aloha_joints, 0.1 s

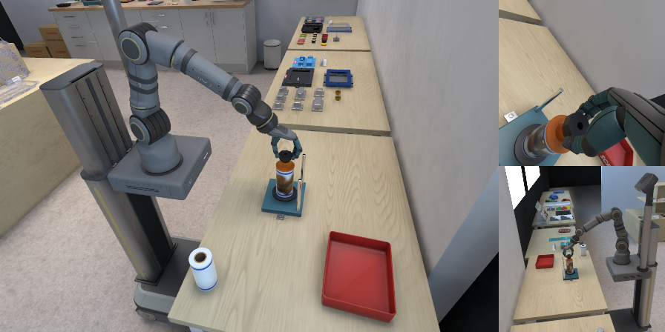R joints 22 6 16 115 17 24 -29, 503 -10 188, 0 -2 -100, 99 16 -1, 33, tips 13 17 104, 19 62 105, 4 62 106. Torso joints 580. Base. Camera 590 -702 708, -22 75 -63, 97 23 -6
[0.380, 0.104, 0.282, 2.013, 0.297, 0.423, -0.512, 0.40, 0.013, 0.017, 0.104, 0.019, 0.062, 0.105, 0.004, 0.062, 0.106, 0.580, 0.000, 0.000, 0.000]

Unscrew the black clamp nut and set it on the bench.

[0.659, 0.232, 0.483, 1.875, 0.573, 0.694, -1.216, 0.22, 0.015, 0.048, 0.093, 0.017, 0.041, 0.099, 0.004, 0.050, 0.102, 0.580, 0.000, 0.000, 0.000]
